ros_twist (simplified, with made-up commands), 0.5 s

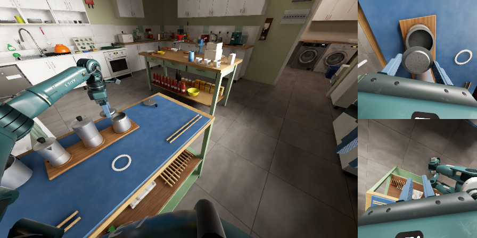R 331 -318 1092, -1 0 -100, -99 -11 1, 25. L 535 460 969, -2 0 -100, -78 -62 1, 78. Base. Head 11 39. Camera 114 16 1311, 77 15 -62, 19 -98 0

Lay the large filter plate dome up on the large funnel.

right_twist: {linear: {x: 0.000, y: 0.000, z: 0.000}, angular: {x: 0.00, y: 0.00, z: 0.00}}
right_gripper: {position: 0.025}
left_twist: {linear: {x: 0.010, y: -0.004, z: -0.035}, angular: {x: 0.00, y: 0.00, z: 0.00}}
left_gripper: {position: 0.068}
cmd_vel: {linear: {x: 0.000, y: 0.000}, angular: {z: 0.000}}
head: {pan: 0.00, tilt: 0.00}
